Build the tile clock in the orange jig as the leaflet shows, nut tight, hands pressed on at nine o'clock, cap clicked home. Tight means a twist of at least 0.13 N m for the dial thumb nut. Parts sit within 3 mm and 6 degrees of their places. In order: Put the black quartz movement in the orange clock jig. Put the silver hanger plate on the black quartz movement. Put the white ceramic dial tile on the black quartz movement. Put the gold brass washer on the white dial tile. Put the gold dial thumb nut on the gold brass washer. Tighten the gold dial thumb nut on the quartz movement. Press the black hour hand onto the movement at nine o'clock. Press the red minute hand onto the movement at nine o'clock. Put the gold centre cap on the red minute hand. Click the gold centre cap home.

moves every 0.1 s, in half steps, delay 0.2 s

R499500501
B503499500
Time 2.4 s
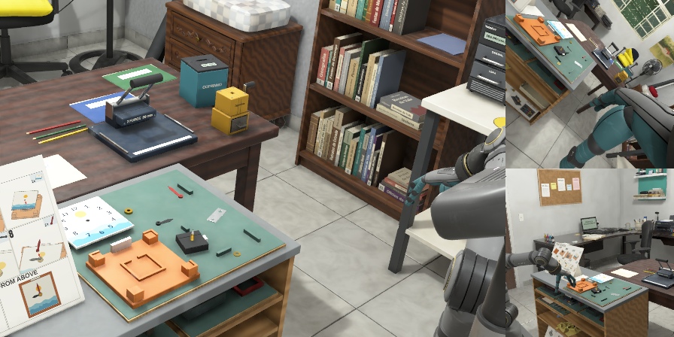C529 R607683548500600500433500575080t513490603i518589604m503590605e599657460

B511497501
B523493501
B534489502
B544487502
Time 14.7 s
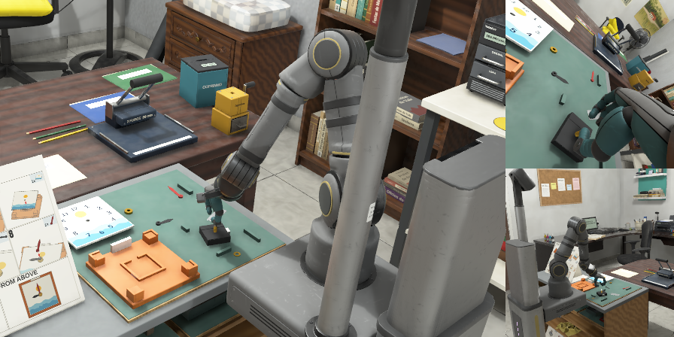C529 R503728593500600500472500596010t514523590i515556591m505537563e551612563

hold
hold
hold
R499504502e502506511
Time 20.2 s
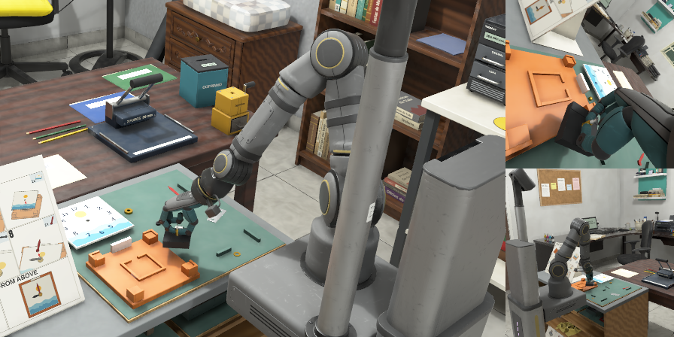C529 R480726570500600500402500517000t515530590i516546592m506537554e551616569

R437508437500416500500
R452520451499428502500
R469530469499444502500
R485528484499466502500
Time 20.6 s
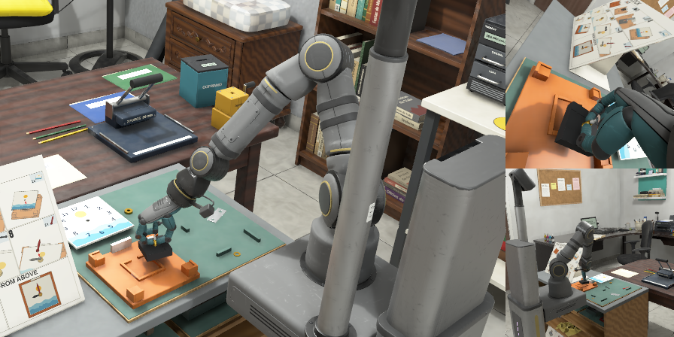C529 R470727560501600501404501471000t515530590i516546592m506537554e545623576

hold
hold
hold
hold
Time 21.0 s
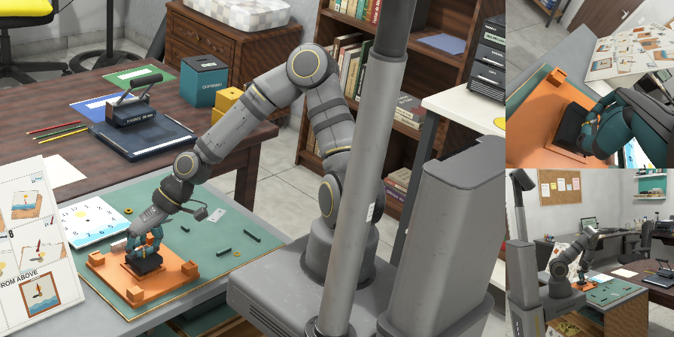C529 R467730557500600500412500453000t515530590i516546592m506537554e543628580

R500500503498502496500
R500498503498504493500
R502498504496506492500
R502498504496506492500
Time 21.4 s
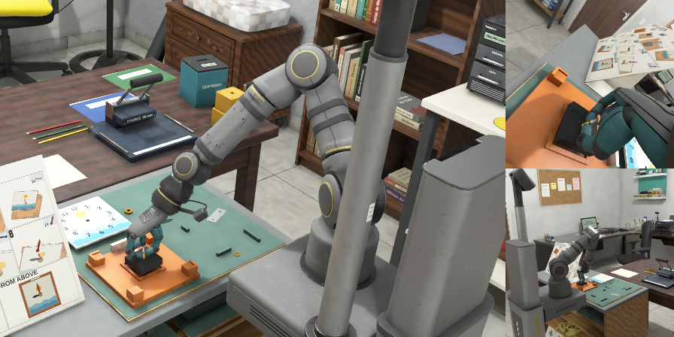C529 R467731557501600500412500453000t515530590i516546592m506537554e543628580

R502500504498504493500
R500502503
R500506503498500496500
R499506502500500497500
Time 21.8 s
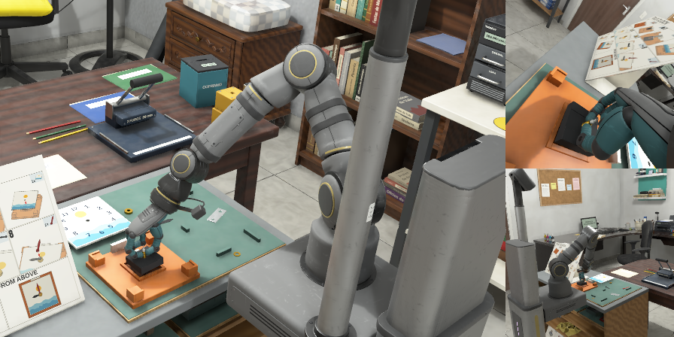C529 R467731557505600498411504455000t515530590i516546592m506537554e541627579

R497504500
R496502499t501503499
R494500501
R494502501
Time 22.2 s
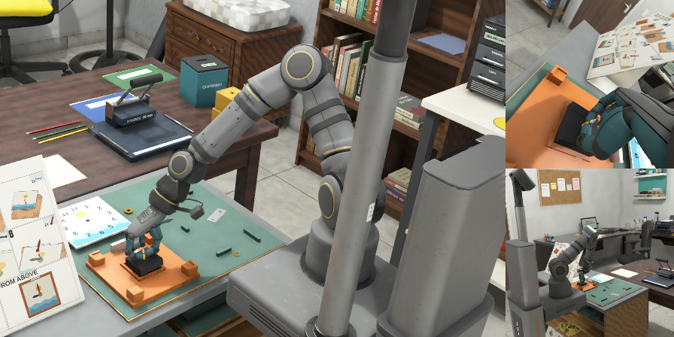C529 R467732557506600498411505455000t515530590i516546592m506537554e540628579

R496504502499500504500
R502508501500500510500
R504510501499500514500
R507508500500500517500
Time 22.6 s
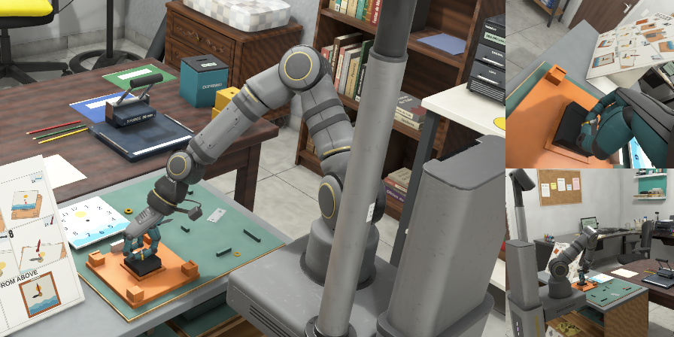C529 R466732557505600498411503455000t515530590i516545592m506537554e540629580

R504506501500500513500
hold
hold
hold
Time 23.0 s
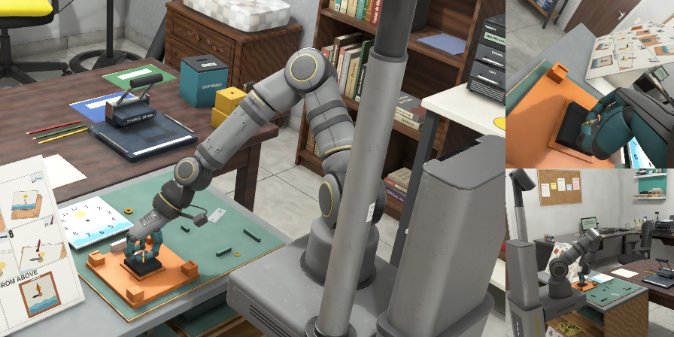C529 R466734557497600498411497455000t515529590i516545592m506537554e543632584

hold
Rt500502500i500498499
Rt500500501i500499500
R502498501t500499500i500501500
Rt500498500i500502500
Rt500497500i500503500
Rt500497500i500503500
Rt500492500i499510500m500500503
Rt499489501i498513500m500500505
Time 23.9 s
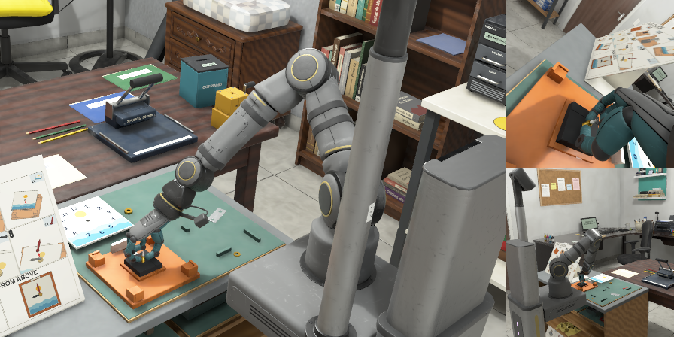C529 R466734557497600498411496455003t515527591i516548592m506537554e544632584

Rt499492501m500499506
R500500500t499497500m500500505
hold
Rt500500499
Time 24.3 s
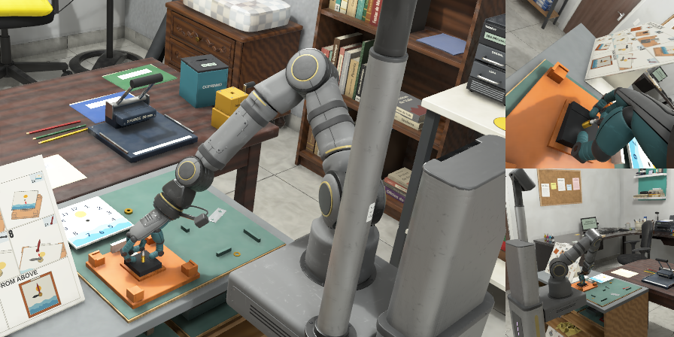C529 R466733557497600498411496455018t514517591i514560592m506536559e544632584

Rm500500501
R502498501
R502488501
R502472501
R502458504500496500500
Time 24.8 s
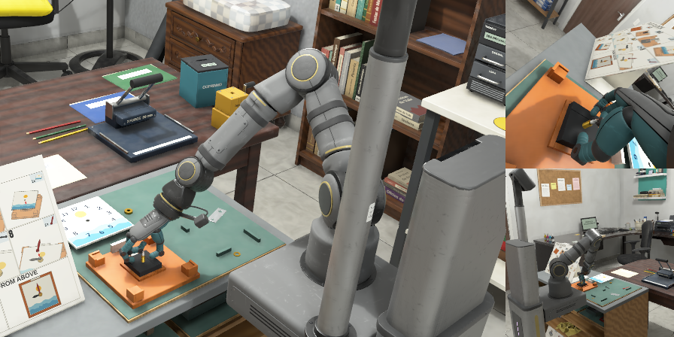C529 R466733557497600498411496455019t514517590i514562592m506536562e544632584

R506450512500490500500
R518456529500476500500e536486502
R533470553500456500500
R546484575500436500500
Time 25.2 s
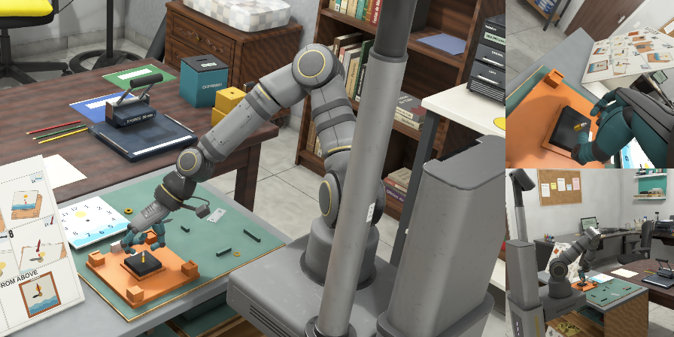C529 R467727559497600498413496451019t514517590i514562592m506536562e548628582

R555494589501424498500
R560498596501418498500
R562500597501418498500
R564500598501416498500
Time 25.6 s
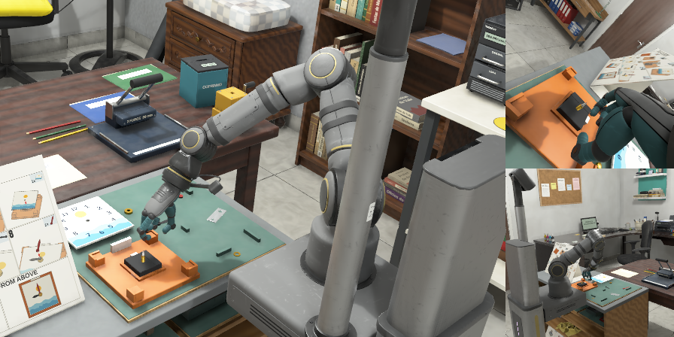C529 R475725571498600498437497423019t514517590i514562592m506536562e554634588

R564500598501416498500
R565500597502416497500
R563500596502416497500
R562500597504416498500
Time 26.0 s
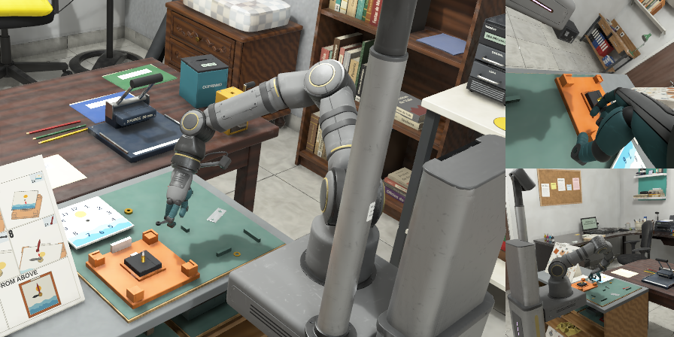C529 R485725586499600498477497403019t514517590i514562592m506536562e554642593

R560500596503414500500
R560502596503414500500
R560504596503414500500
R558518589503416500500
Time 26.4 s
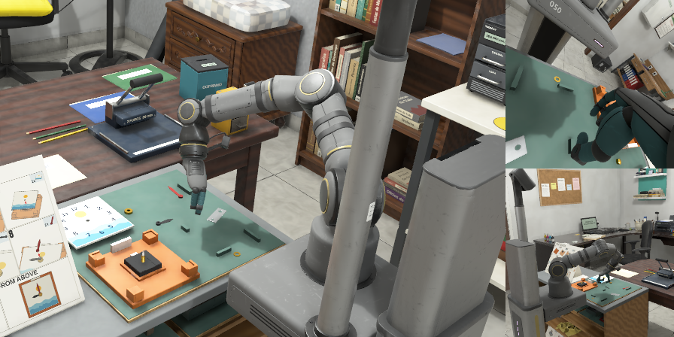C529 R494725601499600499523499403019t514517590i514562592m506536562e550648594

R551540579504418498500
R538558559503424500500
R522566537501436498500
R510556520501454498500
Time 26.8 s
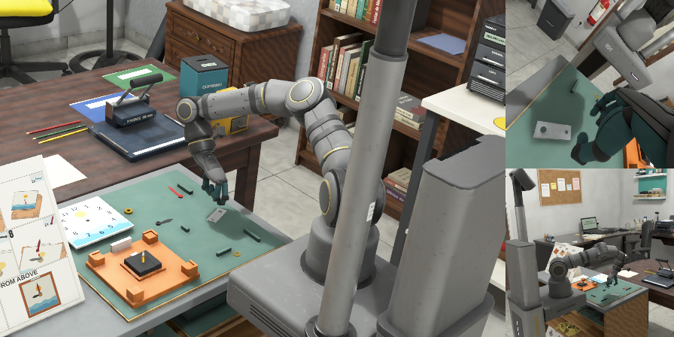C529 R503729614499600499563500422019t514517590i514562592m506536562e545653595

R504536508
R500518503503488500500
hold
R500502500
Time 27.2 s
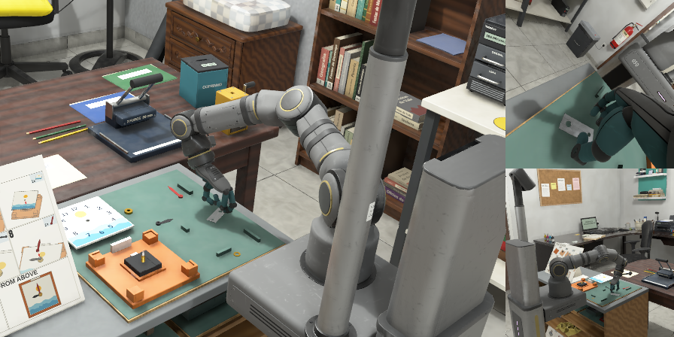C529 R504737617500600499577499436019t514517590i514562592m506536562e542657595

hold
hold
R500502500498500499500
R498506499497500498500
R498510499
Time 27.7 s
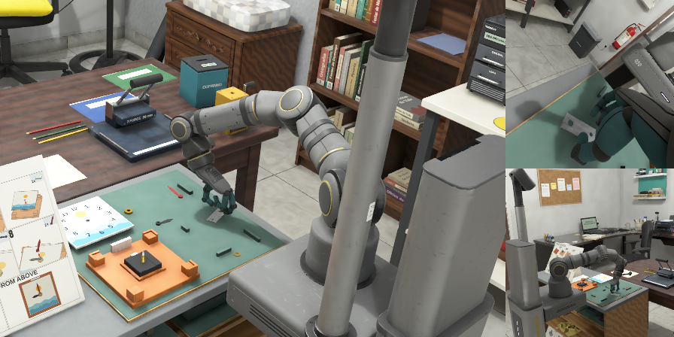C529 R504737617500600500577500436019t514517590i514562592m506536562e542657595

R498512499497498498500
R498514499
R500514500
R500514500
